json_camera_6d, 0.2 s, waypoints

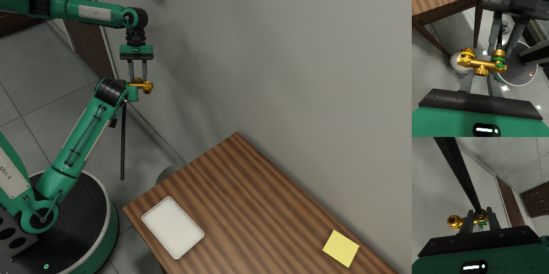R -279 -150 1105, -5 -13 99, -100 1 -5, 30. L -245 -208 1146, -1 94 35, -100 0 -4, 33. Camera 891, 0 -62 -78
{"right": {"position": [-0.279, -0.150, 1.105], "rotation": [0.000, 0.992, 0.125, -0.999, 0.006, -0.047], "gripper": 0.030}, "left": {"position": [-0.245, -0.208, 1.146], "rotation": [0.034, 0.347, -0.937, -0.999, -0.001, -0.037], "gripper": 0.033}}

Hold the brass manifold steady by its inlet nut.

{"right": {"position": [-0.279, -0.151, 1.103], "rotation": [-0.138, 0.984, 0.114, -0.975, -0.115, -0.189], "gripper": 0.017}, "left": {"position": [-0.245, -0.209, 1.146], "rotation": [0.042, 0.347, -0.937, -0.999, 0.012, -0.040], "gripper": 0.017}}
